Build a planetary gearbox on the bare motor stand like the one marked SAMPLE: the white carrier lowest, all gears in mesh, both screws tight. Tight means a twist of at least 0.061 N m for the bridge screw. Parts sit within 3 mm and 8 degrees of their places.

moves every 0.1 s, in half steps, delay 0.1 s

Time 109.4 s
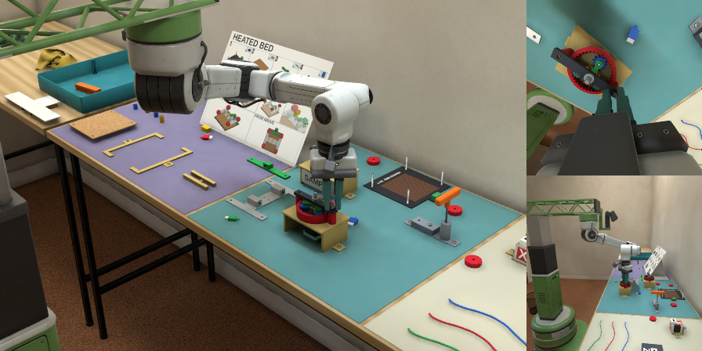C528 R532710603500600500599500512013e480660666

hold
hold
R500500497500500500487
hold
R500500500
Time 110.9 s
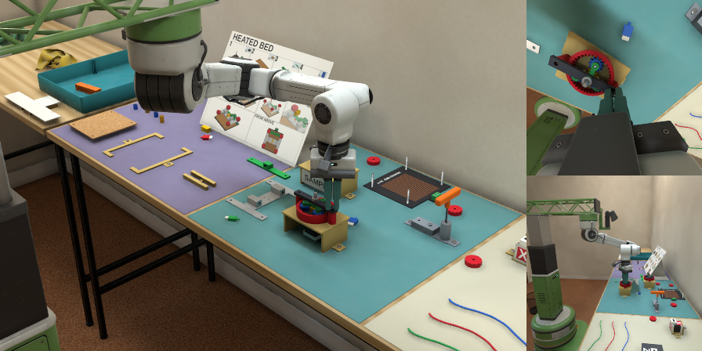C528 R532710602500600500598500479007e481657667

R500500500500612500500
R500500500501612499500e513458507
R500500500501612499500
R500500500500612500500
R500500500501610501500e511468502
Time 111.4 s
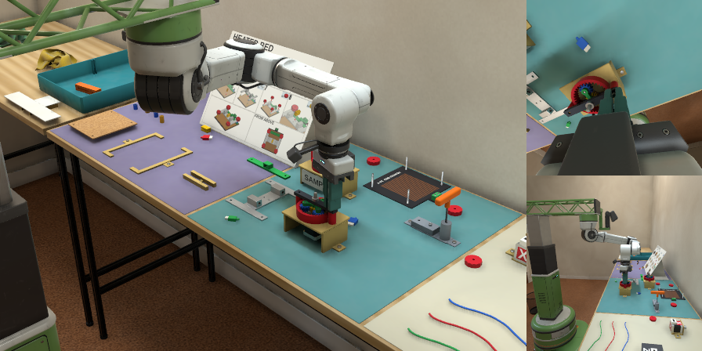C528 R532710602500600500534500406007e483647669

R500500500501610501500
R500500500500612500500e510466501
R500500500500612500500
R500500500501612499500
R500500500500612500500e509468502
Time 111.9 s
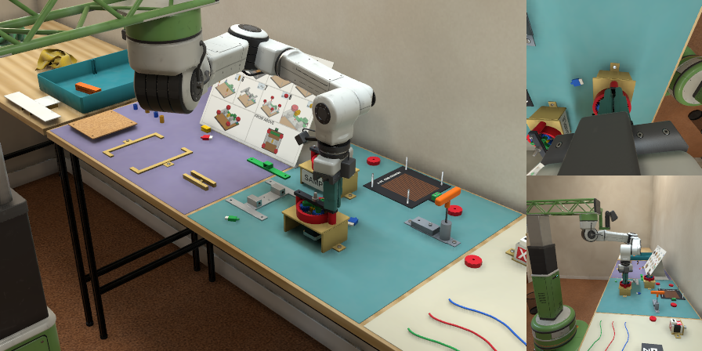C528 R532710602500600500438500422007e486639669

R500500500500612500500
R500500500500610500500
R500500500500610500500e508476497
R500500500500612500500
R500500500500612500500
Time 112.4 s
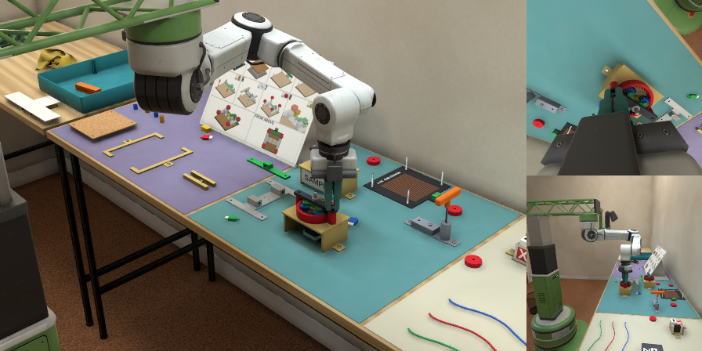C528 R532710602500600500401500511007e488632669

R500500500500612500500e507478498
R500500500499612499500
R500500500499610499500e507476495
R500500500500610500500
R500500500500612500500
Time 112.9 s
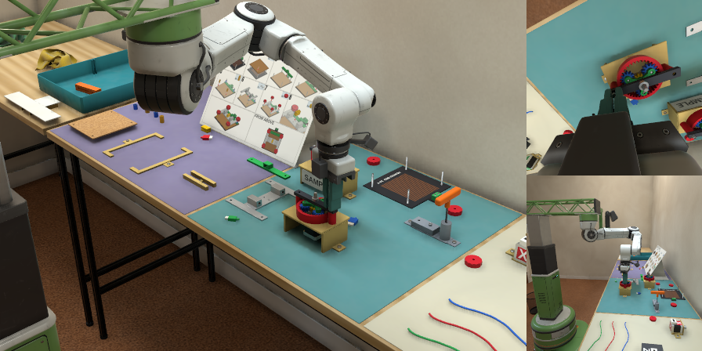C528 R532710602500600500466500594007e490625668

R500500500500612500500
R500500500500612500500e507482495
R500500500500604500510
R500500500500566500506
hold
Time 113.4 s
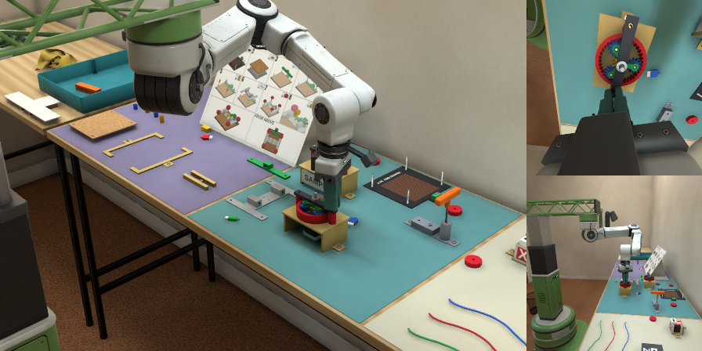C528 R532710602500600500550500587007e491622668

R500500500500504500500
hold
hold
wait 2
R500498500500454500500e499498501
R500498500500410500500
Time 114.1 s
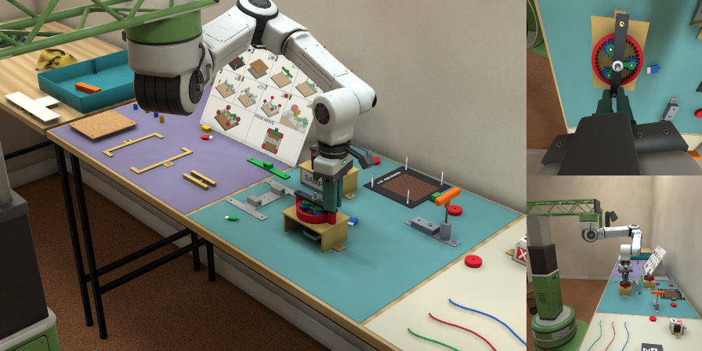C528 R532710602500600500554500584013e491622668

R500500500500390500500
R499500499500390500500
R500498500501388499500e494516503
R500500500501388499500
R500500500500388500500e494516503
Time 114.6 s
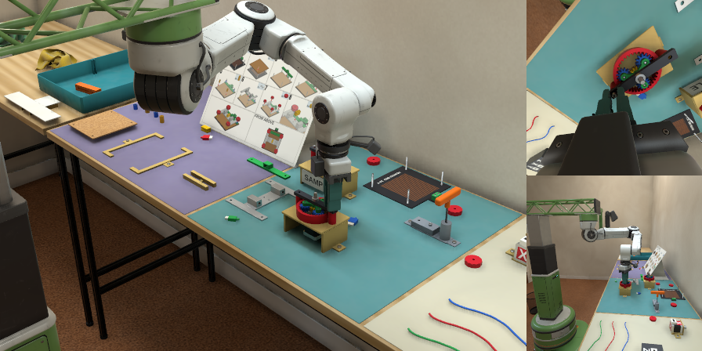C528 R532710602500600500465500594013e490626669

R499500499500390500500
R500500500500390500500e494516503
R500500500500388500500
R500498500500388500500
R499498499500388500500e494522500
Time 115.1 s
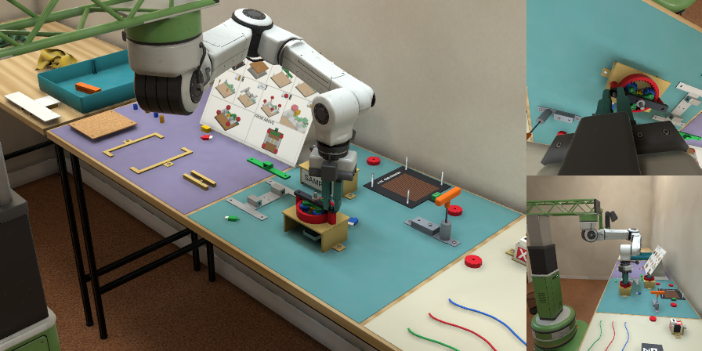C528 R532710603500600500402500520013e488631669

R500500500500388500500
R500500500500388500500
R500500500500390500500e496522499
R499500499500390500500
R499500499500388500500
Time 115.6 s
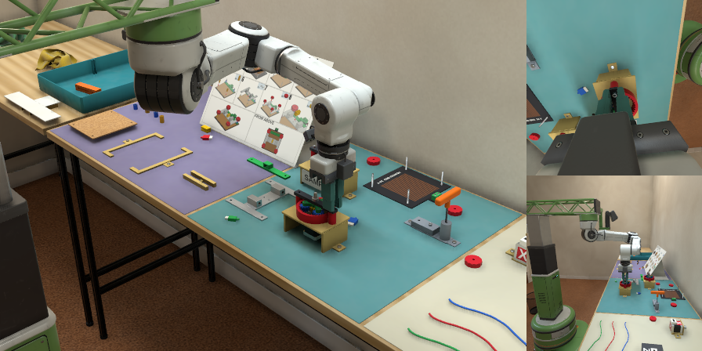C528 R532710603500600500432500427013e486637670

R500500500500388500500e493528499
R500498500500388500500
R500500500500388500500
R500500500500390500500e491530498
R500500500500390500500
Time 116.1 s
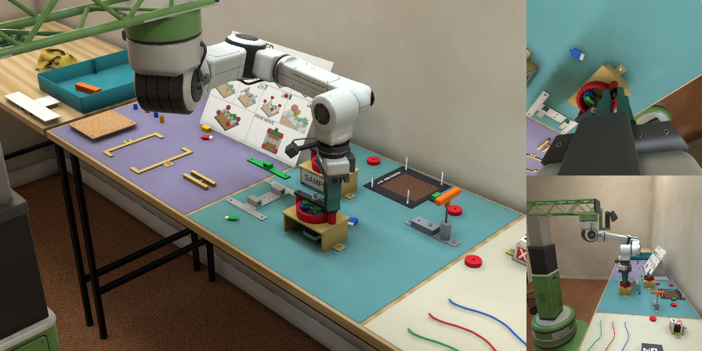C528 R532710602500600500526500404013e484646669

R500498500500388500500
R500498500500388500500e490538493
R500500500500388500500
R500500500500388500500e491536492
R499500499500390500500
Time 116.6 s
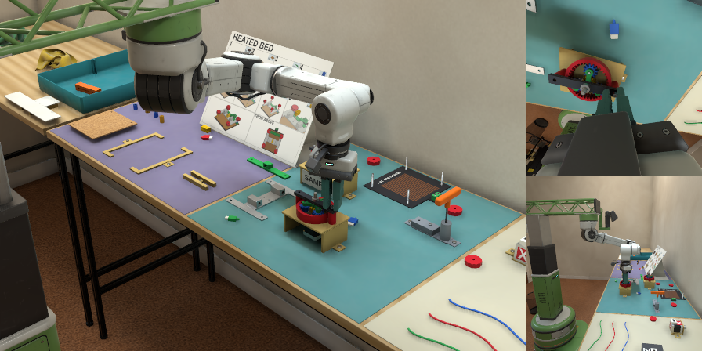C528 R532710603500600500596500472013e481655667

R500500497500396500500
R500500500500434500500e494524492
R500500500500474500500
hold
R500500500500500500487
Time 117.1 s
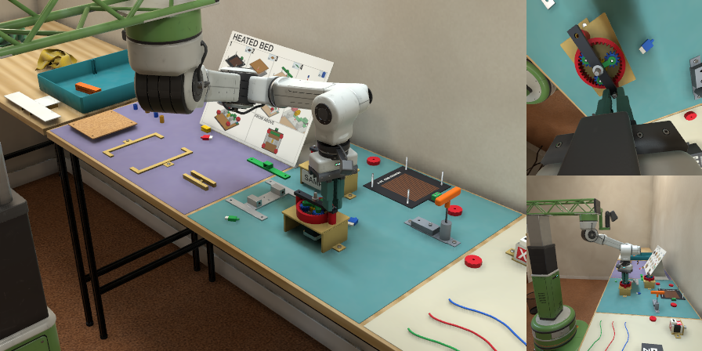C528 R532710603500600500591500540013e480662665

hold
hold
hold
hold
hold
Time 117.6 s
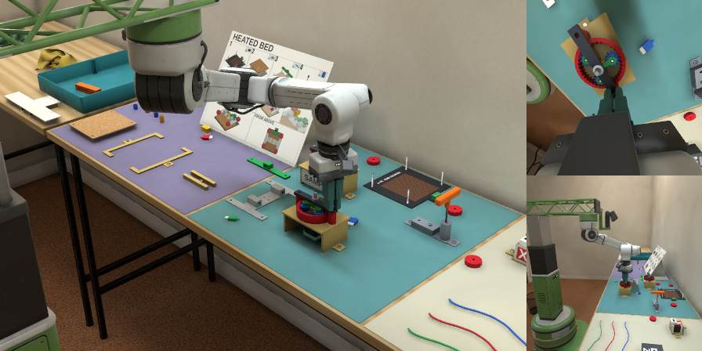C528 R532710603500600500591500541008e480662665

R499498499500546500500
R499498499501592499500e509462511
R499498499500610500500
R499500499500610500500e512456511
R499500499500612500500
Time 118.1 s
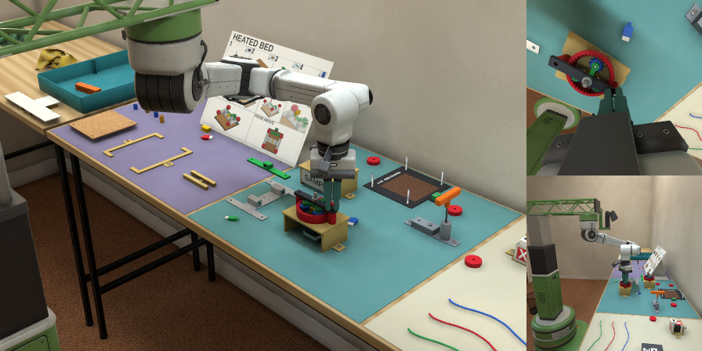C528 R532710603500600500595500470008e481654668

R499498499501612501500
R499498499501612501500e513460507
R499500499500612500500
R499498499500612500500
R499498499501610501500e510468504
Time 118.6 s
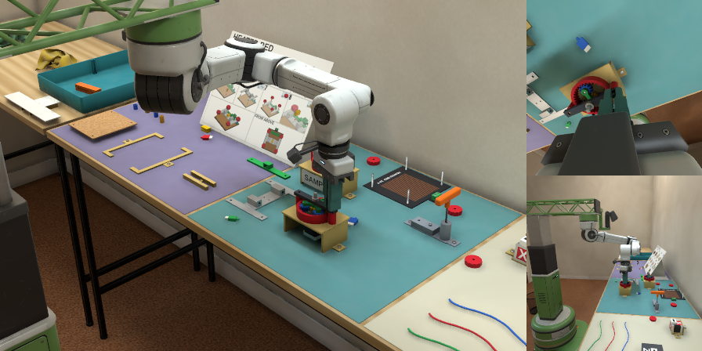C528 R532710602501600500524500403008e484645669

R499498499501610501500
R499500499500612500500e510464501
R499498499500612500500
R500498500501612501500
R500498500501612501500
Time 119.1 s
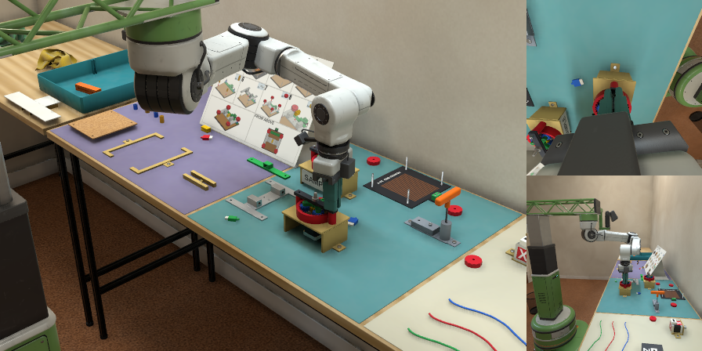C528 R532710602501600500438500421008e486638670

R500498500500612500500e508474497
R500498500500612500500
R500498500500610500500
R500498500500610500500e508476497
R500498500500612500500
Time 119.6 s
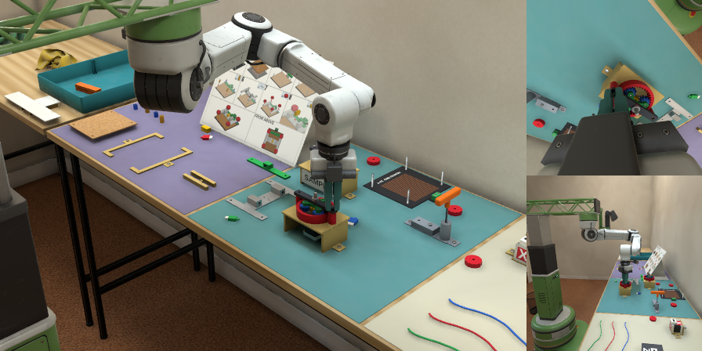C528 R532710602500600500401500511008e488632669

R500498500500612500500e508472500
R500498500500612500500
R500498500500612500500
R500498500500612500500e504482498
R500498500500610500500
